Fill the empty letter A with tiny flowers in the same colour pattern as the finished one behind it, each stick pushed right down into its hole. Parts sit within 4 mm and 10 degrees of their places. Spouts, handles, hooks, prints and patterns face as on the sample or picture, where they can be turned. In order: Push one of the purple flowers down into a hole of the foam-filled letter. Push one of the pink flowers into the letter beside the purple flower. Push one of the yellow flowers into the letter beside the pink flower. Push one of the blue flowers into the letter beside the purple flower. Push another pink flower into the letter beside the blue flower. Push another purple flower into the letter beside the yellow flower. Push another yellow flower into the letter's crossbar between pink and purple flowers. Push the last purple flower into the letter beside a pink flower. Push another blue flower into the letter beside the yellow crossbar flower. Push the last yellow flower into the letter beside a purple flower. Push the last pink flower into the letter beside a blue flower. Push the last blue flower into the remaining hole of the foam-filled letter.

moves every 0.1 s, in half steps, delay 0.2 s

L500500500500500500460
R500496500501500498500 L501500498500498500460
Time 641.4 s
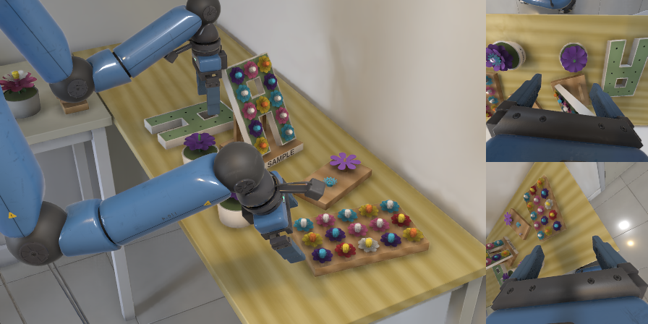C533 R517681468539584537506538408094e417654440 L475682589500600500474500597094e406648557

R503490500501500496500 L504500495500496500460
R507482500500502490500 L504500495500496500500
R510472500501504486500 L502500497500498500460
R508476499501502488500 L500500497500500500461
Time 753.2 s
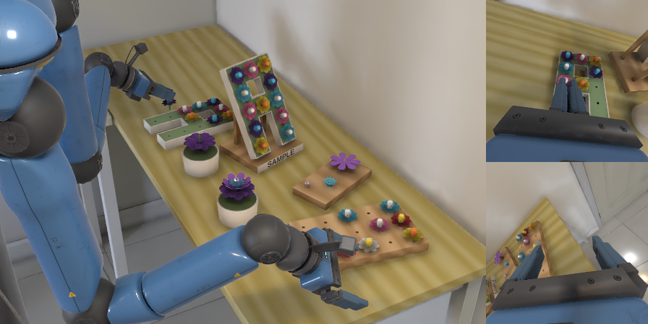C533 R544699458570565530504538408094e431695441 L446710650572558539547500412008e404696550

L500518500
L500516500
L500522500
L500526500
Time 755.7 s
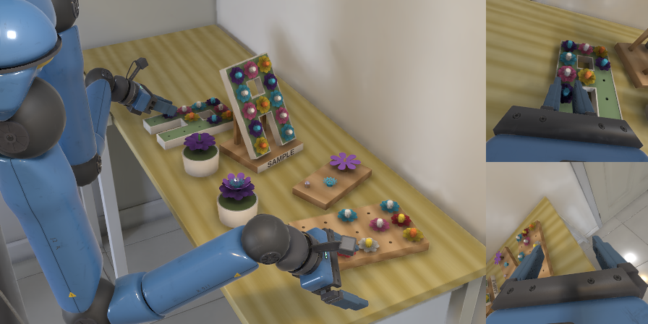C533 R544699458570565530504538408094e431695441 L446718650573557539547500412025e404696548

L500490500499500502500
L500478500
L501458494
L507440485500504500500
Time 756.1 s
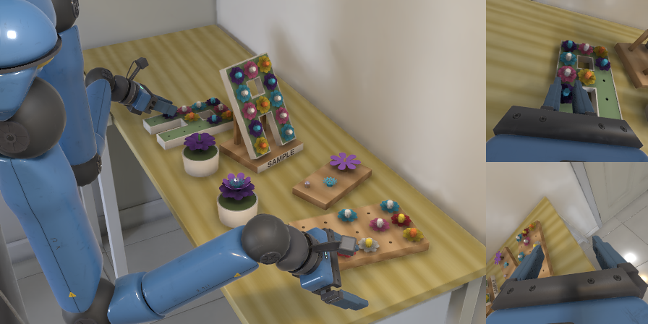C533 R544699458570565530504538408094e431695441 L446716650572557539547500412025e404696548

L517426466500512500500
L527420446500516500500
L536426431498522499500
L543436419498526499500
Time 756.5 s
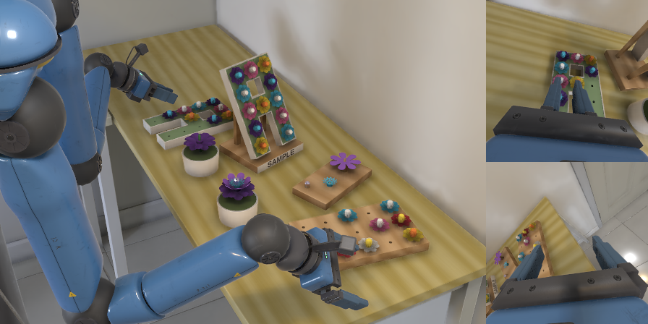C533 R544699458570565530504538408094e431695441 L448703644574557535542500409025e404696548

L548446412500526500500
L551456410500528500500
L555462407498528499500
L558468407498528499500
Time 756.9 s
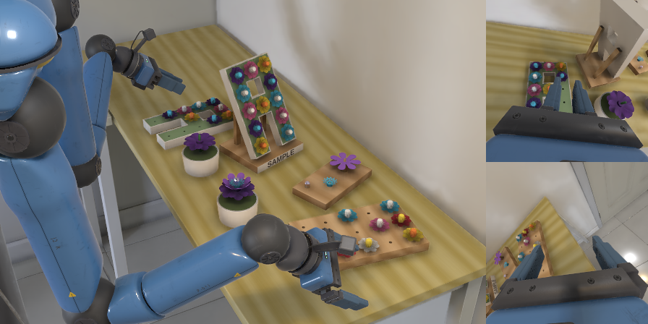C533 R544699458570565530504538408094e431695441 L459688624579558518522500403025e403696545

L562474407498528499500
L566480409498526499500
L570488409500526500500
L571496412500524500500
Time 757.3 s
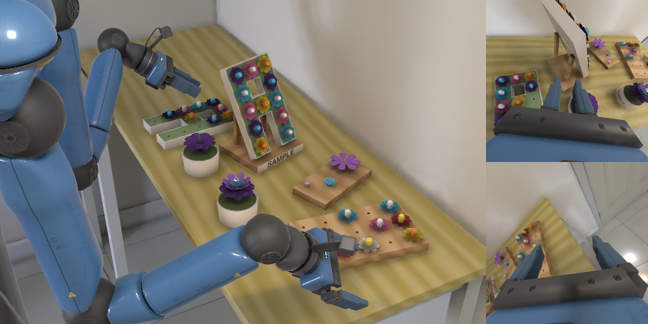C533 R544699458570565530504538408094e431695441 L471683606581558504505500400025e402696542

L573502416498520499500
L577506418499520497500
L579512422501518498500
L580516425500516500500
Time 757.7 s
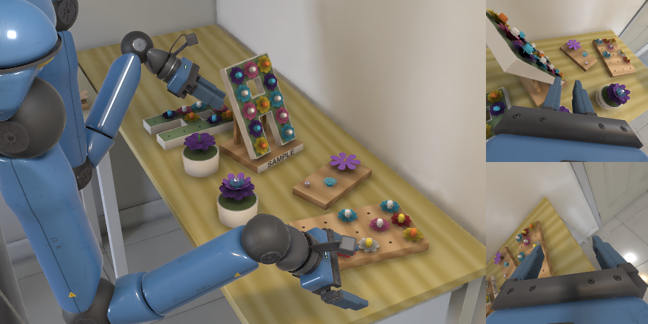C533 R544699458570565530504538408094e431695441 L487682586581558490488499401025e399696543

L583518427498514499500
L584520430500512500500
L583524431500512500500
L583526431500512500500
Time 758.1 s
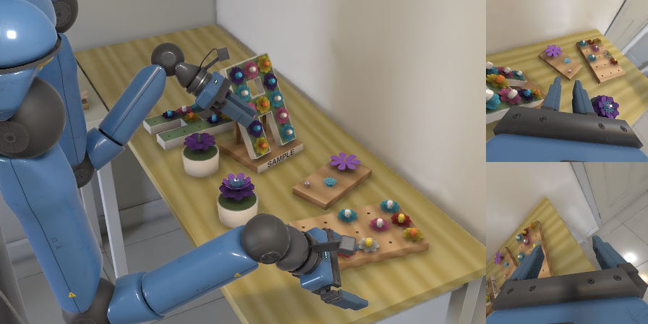C533 R544699458570565530504538408094e431695441 L505686570579558481477499403025e403696547

L584526432500512500500
L584526432500512500500
L584526432500510500500
L584528432501510498500
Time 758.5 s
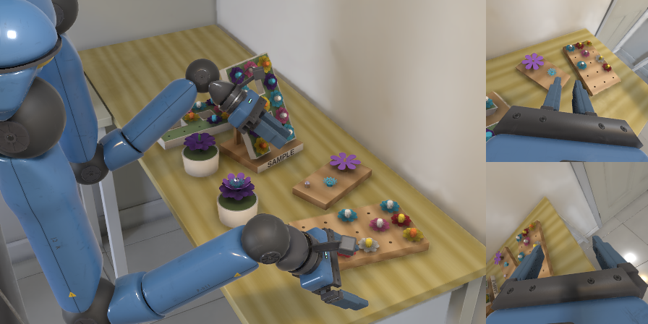C533 R544699458570565530504538408094e431695441 L523691555577559474468500405025e413695550

L582530433500512500500
L577532437500510500500
L567534445500508500500
L557536453500508500500
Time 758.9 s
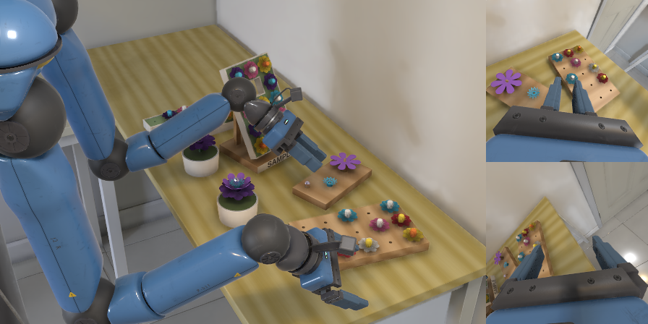C533 R544699458570565530504538408094e431695441 L542698540574559468461500408025e426693550

L542538467500506500500
L527538479
L514530490500502500500
L505518496
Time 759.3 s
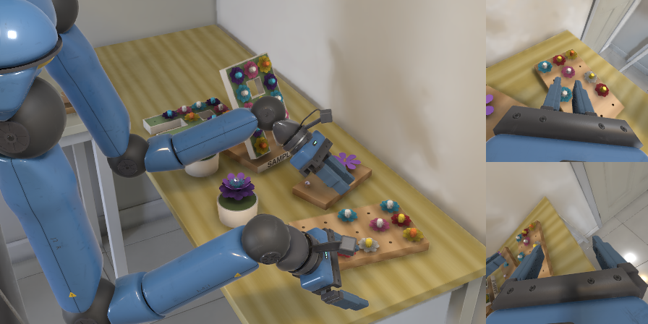C533 R544699458570565530504538408094e431695441 L553706531572560465456500410025e433691549

L500508500
L500502500
hold
hold
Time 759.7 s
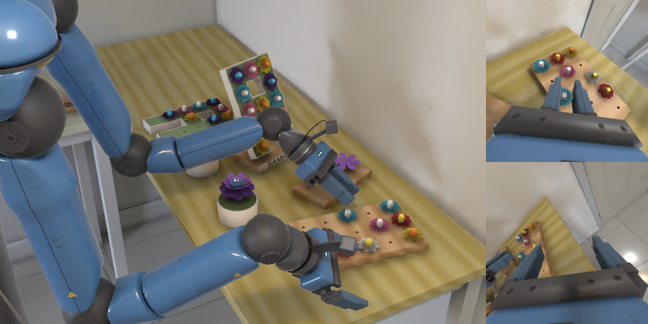C533 R544699458570565530504538408094e431695441 L554710530572560464456500410025e433691548

L501516498
L501530498
L498532499
L500528500501500498500
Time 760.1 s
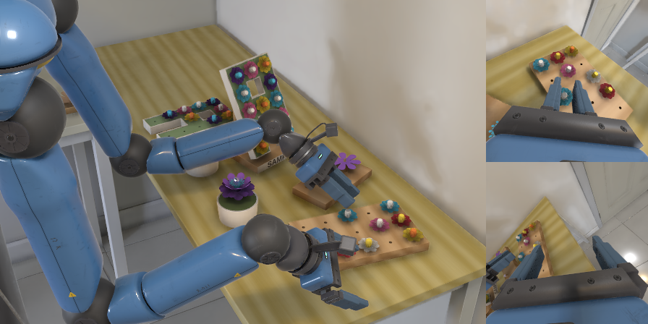C533 R544699458570565530504538408094e431695441 L554713530572560464456500410025e433691548

L500522500
L498514499
hold
hold
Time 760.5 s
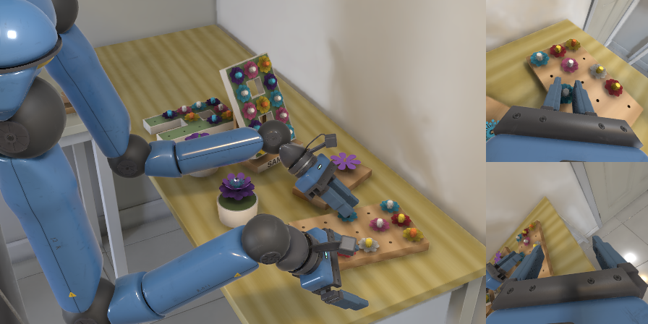C533 R544699458570565530504538408094e431695441 L554718530572559464456500410025e432691548

L500500500500500500484
hold
hold
hold
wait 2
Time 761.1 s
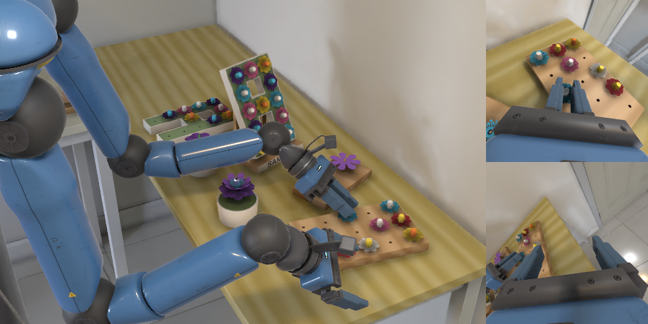C533 R544699458570565530504538408094e431695441 L554718530572559464456500410011e432691548

hold
L500494500
L500486500
L500474500
L499464502
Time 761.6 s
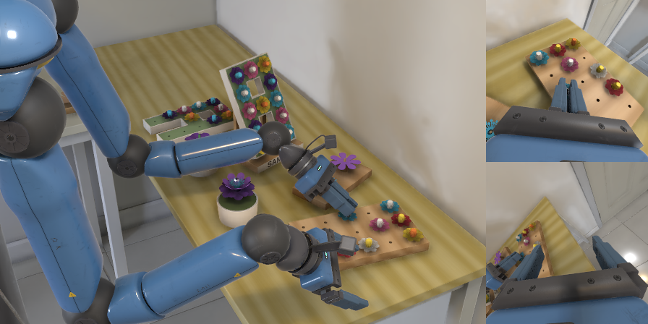C533 R544699458570565530504538408094e431695441 L554717530572559464456500410009e432691548

L492452505
L485442512500498500500
L468440525500496500500
L451444538500494500500
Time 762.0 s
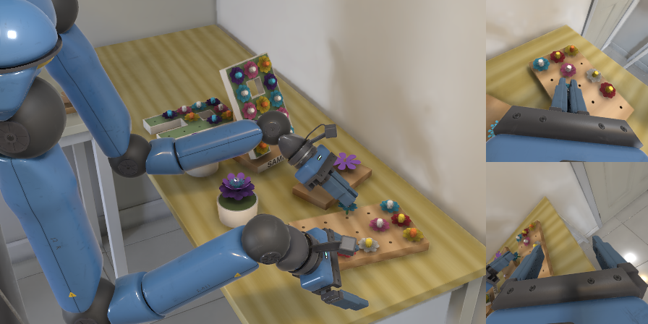C533 R544699458570565530504538408094e431695441 L553708531572559465456500410008e432691549

L434452549500494500500
L425462557500492500500
L421472559498492499500
L416478559498492499500
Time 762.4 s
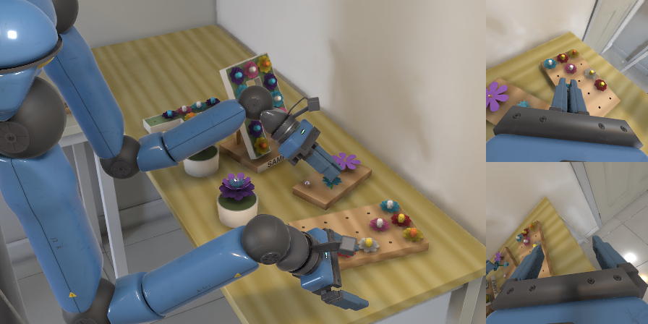C533 R544699458570565530504538408094e431695441 L541697540574559468460501408008e423694550

L415480558500490500500
L416480556500490500500
L415482558500490500500
L415482558500490500500
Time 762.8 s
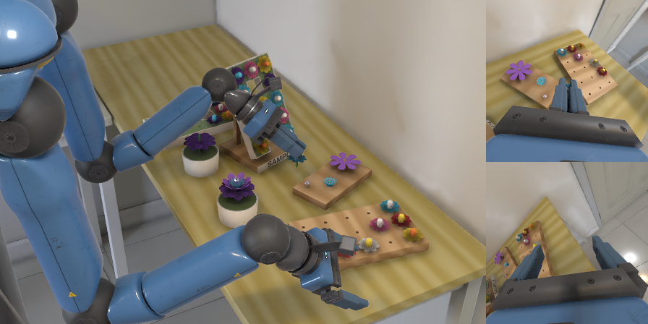C533 R544699458570565530504538408094e431695441 L522691553577559473467500406008e409696549

L417484562502490501500
L418484564501490503500
L421484566499490502500
L425486571500490500500
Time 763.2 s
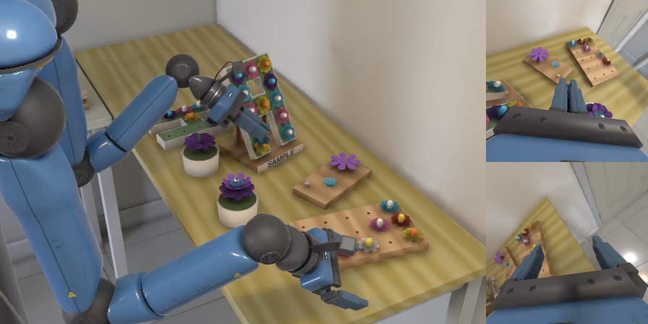C533 R544699458570565530504538408094e431695441 L501687568578559480475500403008e398696544

L429486576500490500500
L434486579501490503500
L440488585501490503500
L442492589500488500500
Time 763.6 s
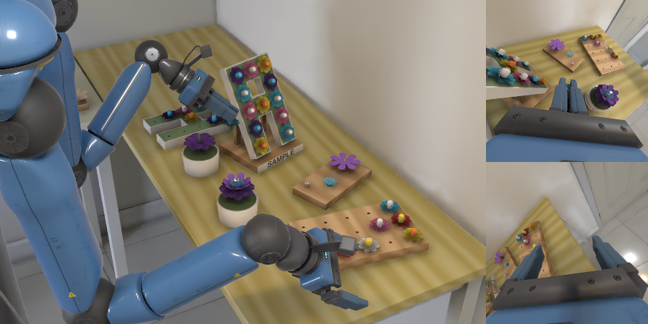C533 R544699458570565530504538408094e431695441 L485683584579559486483500401008e399696542

L449496590500486500500
L458502587501486503500
L471514576501484503500
L483526565500482500500
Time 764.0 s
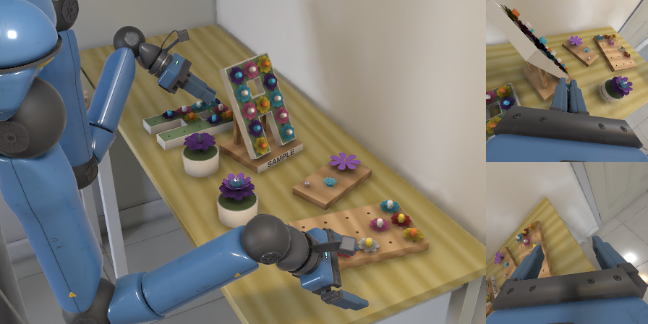C533 R544699458570565530504538408094e431695441 L475682601580560493491499400008e404696548

L498542553500478500500
L508554540502474501500
L509556531503474499500
L506550528501476498500
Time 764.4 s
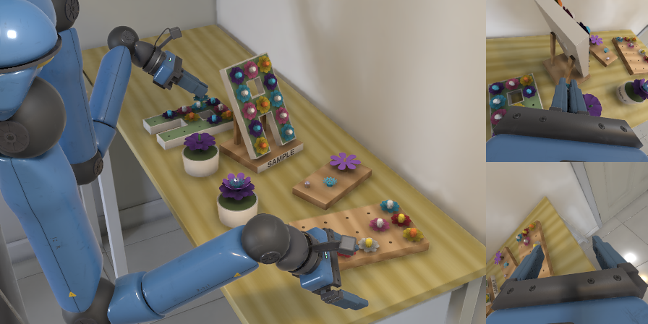C533 R544699459570565530504538408094e431695441 L472689615580560504506499400008e403696546

L496536528500480500500
L487522529500486500500
L485508524501492498500
L489502514500496500500
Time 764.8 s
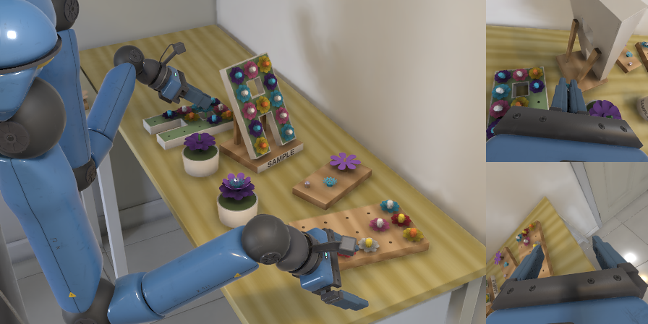C533 R544699458570565530504538408094e431695441 L472699621578560517522500402008e402696542

L494500506
hold
hold
L496502518
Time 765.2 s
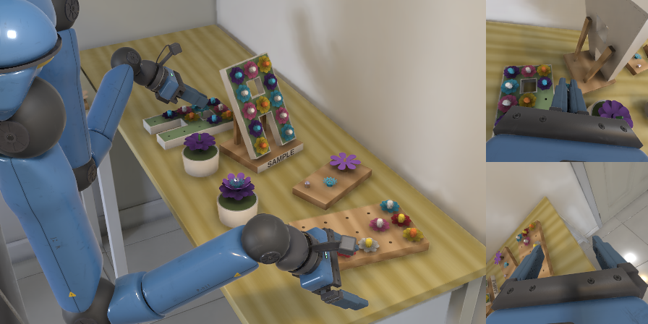C533 R544699458570565530504538408094e431695441 L470700624578559520525500403008e402696542

L490506536
L488514542
L489520540500498500500
L492528528
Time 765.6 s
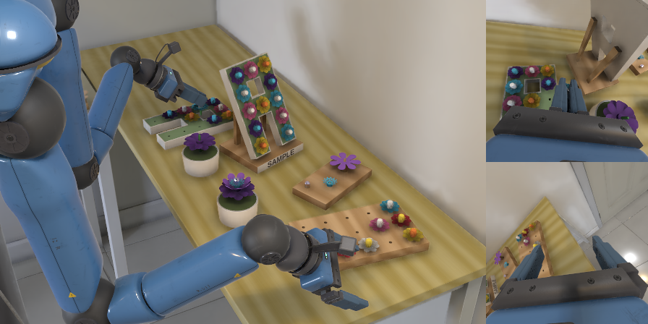C533 R544699458570565530504538408094e431695441 L469701629578559520525500403008e403696547

L494536517
L497538508
L499538502502500501500
L500534500
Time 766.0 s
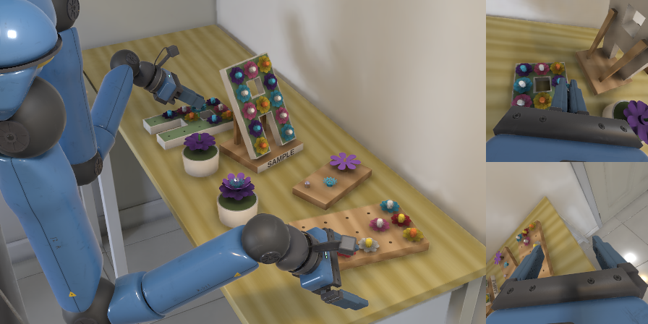C533 R544699458570565530504538408094e431695441 L467708635578559520525499403008e404696548

L500528500
L500526500
L498526499
L498524499
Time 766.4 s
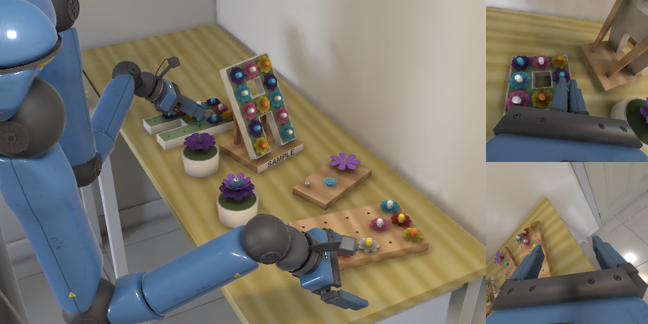C533 R544699458570565530504538408094e431695441 L468715635578559520525500403008e403696547

L500522500
L500516500
L500516500
L500510500
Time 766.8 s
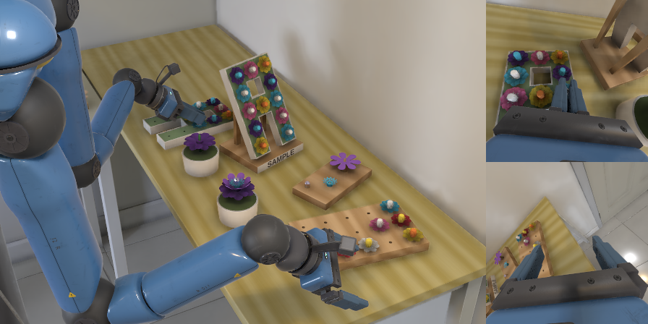C533 R544699458570565530504538408094e431695441 L467718635578559521525501403009e403696546

L500502500
L500500500
L500502500
hold
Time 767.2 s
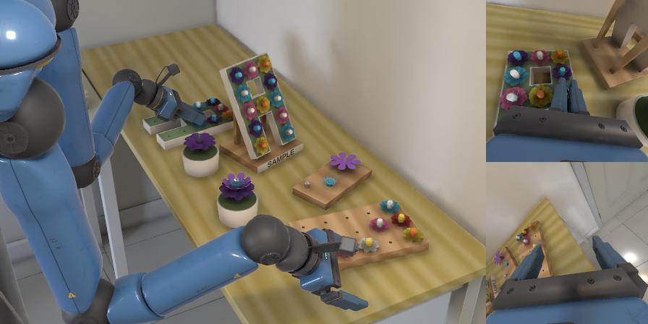C533 R544699458570565530504538408094e431695441 L467718635578559521525500403009e403696546

hold
L500500500500500500500
hold
hold
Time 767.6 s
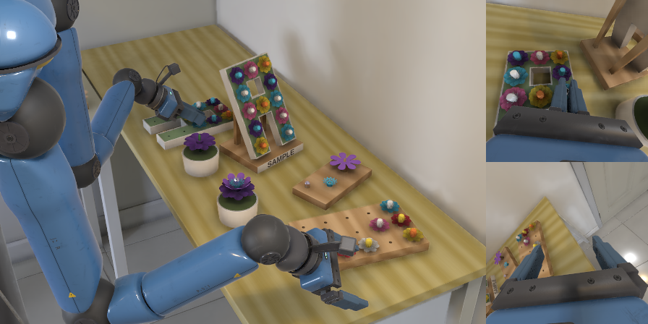C533 R544699458570565530504538408094e431695441 L468718635578559521525500403009e403696546

hold
L500500500
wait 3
L500500500500500500516
hold
hold
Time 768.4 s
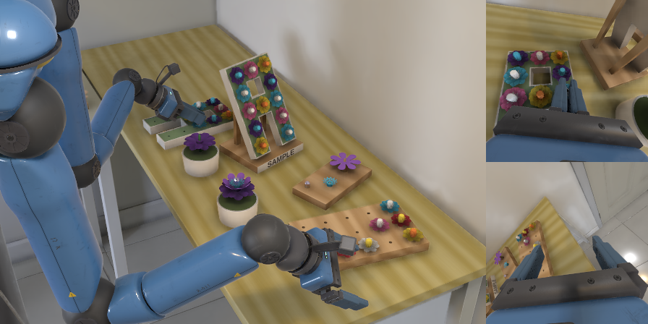C533 R544699458570565530504538408094e431695441 L468718635578559521525500403009e403696546

hold
hold
hold
L500498500
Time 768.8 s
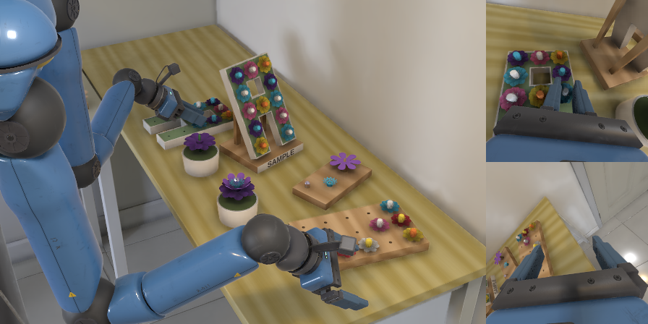C533 R544699458570565530504538408094e431695441 L468718634578559521525500403025e403696546

L499488502
L500474500
L499454494499502502500
L500436486500504500500
L498422468500508500500
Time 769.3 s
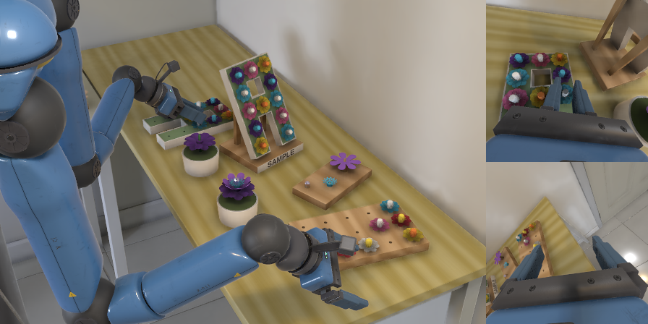C533 R544699458570565530504538408094e431695441 L468714634578559520525500403025e403696547

L500416451500512500500
L505418435499516497500
L510426424499520497500
L518436415499522497500
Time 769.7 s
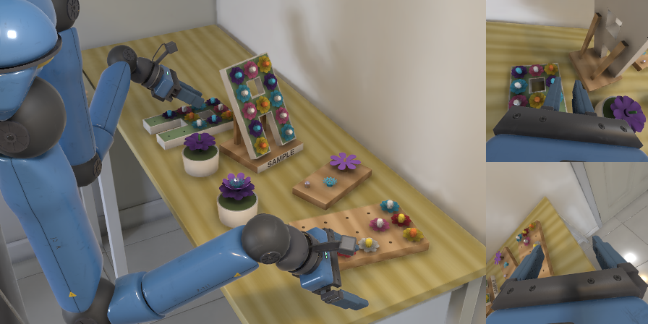C533 R544699458570565530504538408094e431695441 L467697626579559515518500402025e403696547

L527448406499522497500
L540464405498522499500
L551476407498522499500
L560490410499522497500
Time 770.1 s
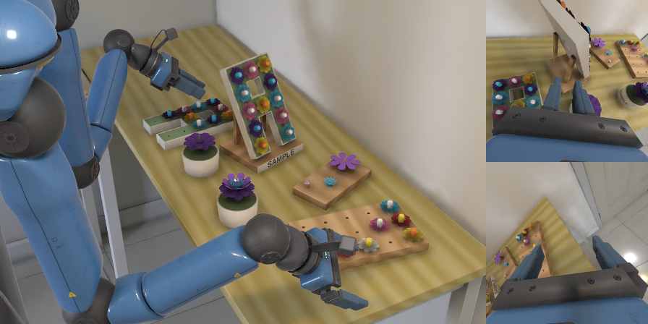C533 R544699458570565530504538408094e431695441 L472684607581558502503500400025e402696544

L567502415499520497500
L572508418498518499500
L576512423498516499500
L579516426501514498500
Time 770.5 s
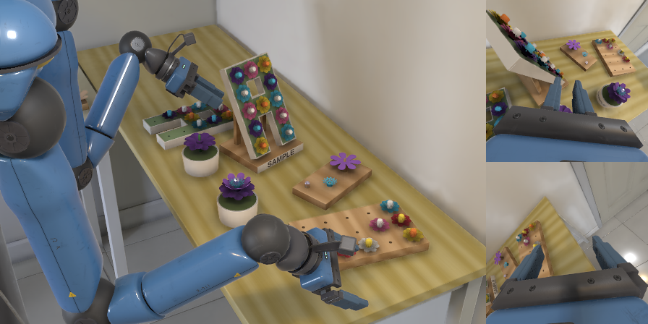C533 R544699458570565530504538408094e431695441 L486682587581558490488500401025e399696542

L580518427501514498500
L581518430498512499500
L582520433498512499500
L583520434501512498500
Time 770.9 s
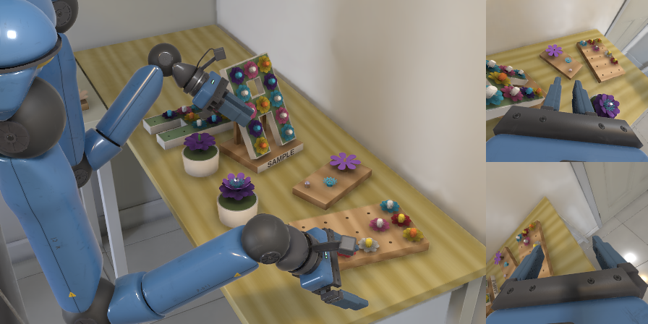C533 R544699458570565530504538408094e431695441 L503686571580558481477500403025e401696546

L585520435501510498500
L585520435500510500500
L583522434500510500500
L583522434498510499500
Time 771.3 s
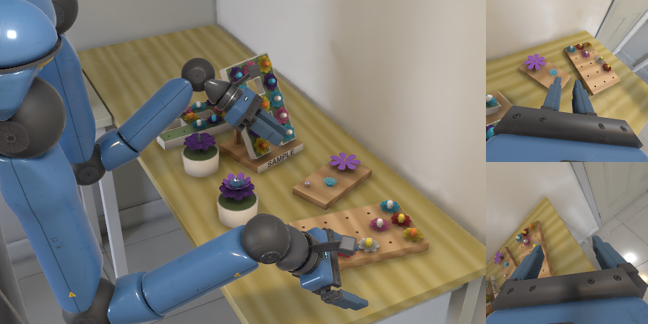C533 R544699458570565530504538408094e431695441 L522690556578557475469500405025e412695550

L583520434498510499500
L583520434500510500500
L583520434501510498500
L579516434501512498500
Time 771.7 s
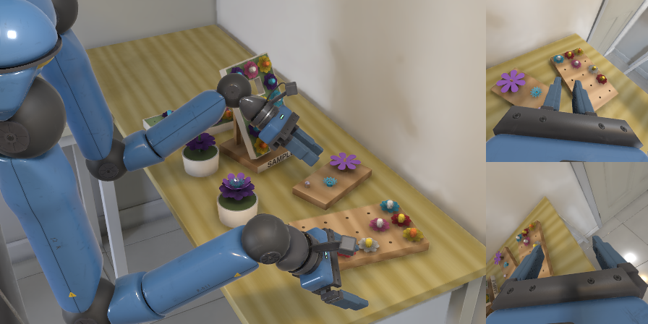C533 R544699458570565530504538408094e431695441 L540694542576557469462500407025e425693550

L573512435500512500500
L566508440498510499500
L556504448498508499500
L542502458500508500500
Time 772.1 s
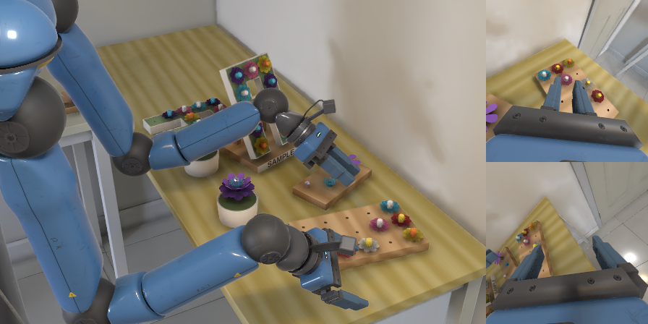C533 R544699458570565530504538408094e431695441 L557698527573557463454500411025e440688548

L532500468500506500500
L519498477501504498500
L510498487
L506498494500502500500
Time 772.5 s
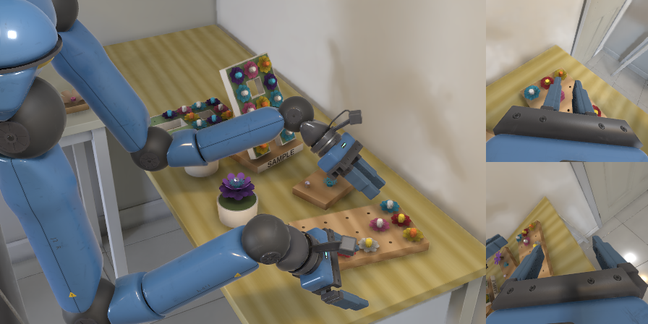C533 R544699458570565530504538408094e431695441 L566698519571557459450500414025e447685546

L501498498
hold
hold
L523504493
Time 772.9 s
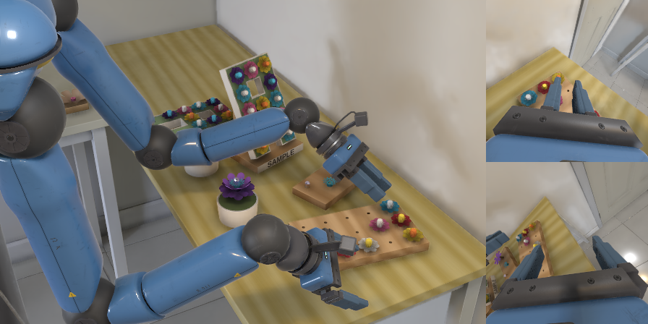C533 R544699458570565530504538408094e431695441 L567698517571557458449500414025e448684545

L548508487
L556512485
L553518486
L548524487
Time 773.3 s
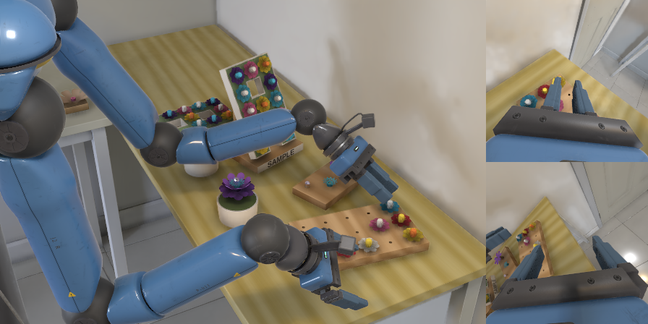C533 R544699458570565530504538408094e431695441 L575700515571557458449500414025e455680544

L542530489
L530542493
L519548495
L508548498
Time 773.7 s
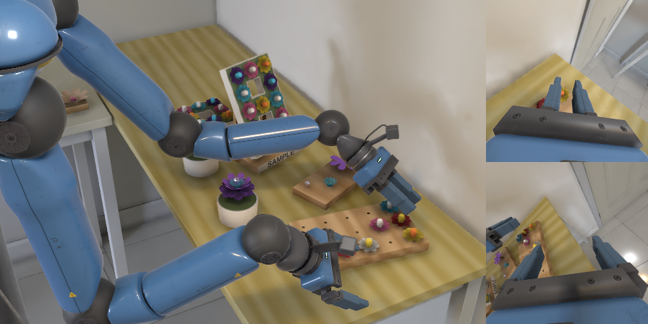C533 R544699458570565530504538408094e431695441 L584705513571557458449500414025e464673543

L501544498
L500534500
L499522502
L499510502
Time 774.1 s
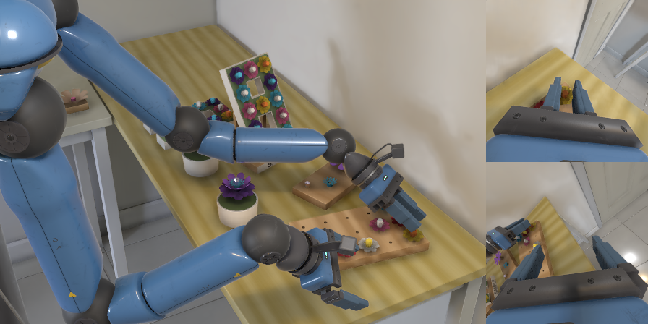C533 R544699458570565530504538408094e431695441 L586716512571557458449500414025e466671543

hold
hold
L498500499500500500484
hold
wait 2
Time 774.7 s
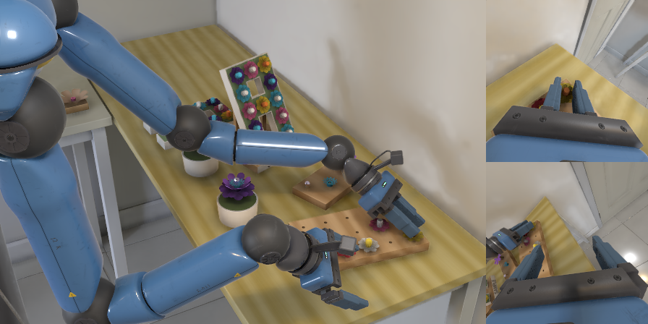C533 R544699458570565530504538408094e431695441 L586718512571557458449500414025e466671543

hold
hold
L500498500
L500494500
L500486500
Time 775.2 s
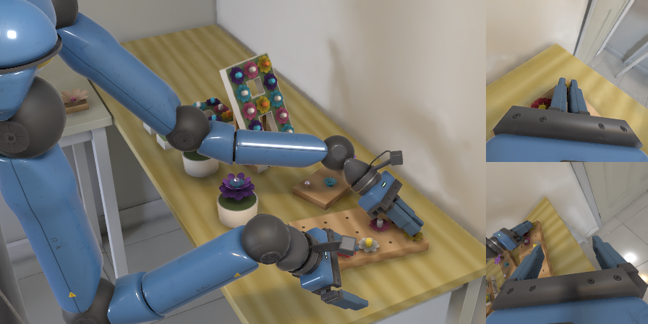C533 R544699458570565530504538408094e431695441 L586718512571557458449500414009e466671543

L500474500
L499464502
L491452506
L481444512500498500500
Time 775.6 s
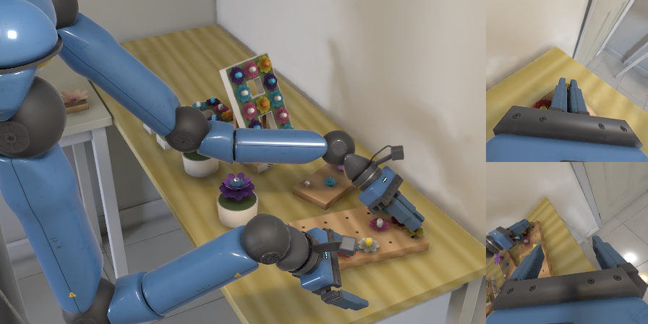C533 R544699458570565530504538408094e431695441 L586713512571557458449500414009e465672543

L462444528500496500500
L441448541500494500500
L426458551500492500500
L419466555500492500500
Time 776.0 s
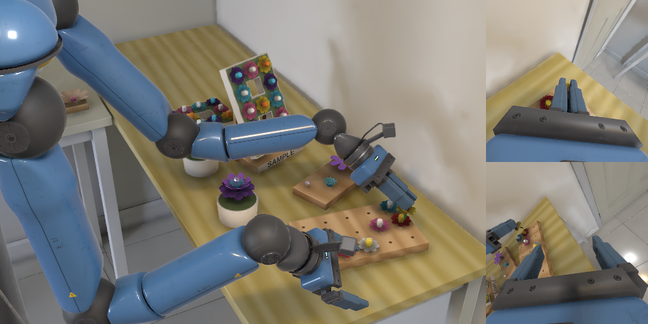C533 R544699458570565530504538408094e431695441 L578701518572557460451500413008e456679545

L415474561499492502500
L414480559499492502500
L414482559500492500500
L414484559500492500500
